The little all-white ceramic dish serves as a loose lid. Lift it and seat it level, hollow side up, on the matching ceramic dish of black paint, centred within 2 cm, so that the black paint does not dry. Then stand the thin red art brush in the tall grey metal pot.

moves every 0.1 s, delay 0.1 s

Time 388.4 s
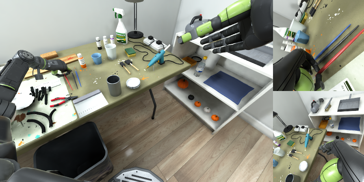C547 R532527321437562546571523566096t515488623i521606624m504606625r487607622l472604602e614518269 L383616399484594530419505442000t517464606i519445607m506456566r490459558l478459553e388574301

L508456496508505501500
L511456495511508502500
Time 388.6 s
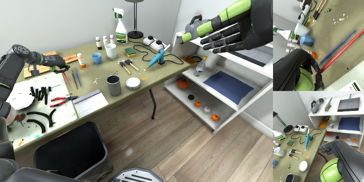C547 R532527321437562546571523566096t515488623i521606624m504606625r487607622l472604602e614518269 L384608398485593534418507444000t517464606i519445607m506456567r490458559l478460554e387572300

L513459494513510502500
L515461494514511502500
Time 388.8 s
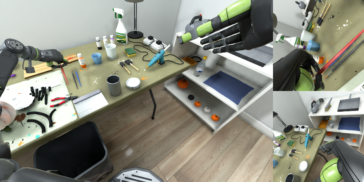C547 R532527321437562546571523566096t515488623i521606624m504606625r487607622l472604602e614518269 L387598398486589543414510450000t517464606i519445607m506456568r490458560l478460554e384570296

L515461494515511502500e488492485
L514461494515511502500
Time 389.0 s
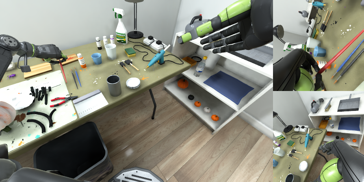C547 R532527321437562546571523566096t515488623i521606624m504606625r487607622l472604602e614518269 L390590397488584553410513459000t517464606i519445607m506456568r490458560l478459554e381569293

L514461494515511502500
L516461495515511502500
